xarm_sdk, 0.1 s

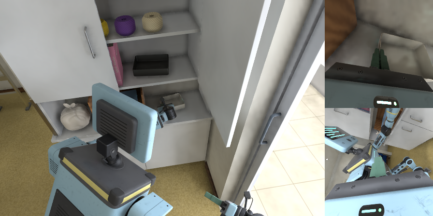R 339 -375 213, 0 100 -5, 47 -5 -88, 0. L 802 230 40, 52 71 -47, 81 -59 0, 2. Camera -34 -489 1108, 54 46 -70, 60 -79 -6
right.set_servo_cartesian([338.6, -375.4, 212.8, -93.5, -27.8, 1.3])
right.set_gripper_position(0)
left.set_servo_cartesian([802.3, 230.3, 39.6, 179.8, -61.9, 54.3])
left.set_gripper_position(16)

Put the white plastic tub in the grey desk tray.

right.set_servo_cartesian([338.4, -375.5, 212.8, -93.5, -27.8, 1.4])
right.set_gripper_position(1)
left.set_servo_cartesian([798.3, 229.2, 45.6, 179.7, -61.9, 54.3])
left.set_gripper_position(2)
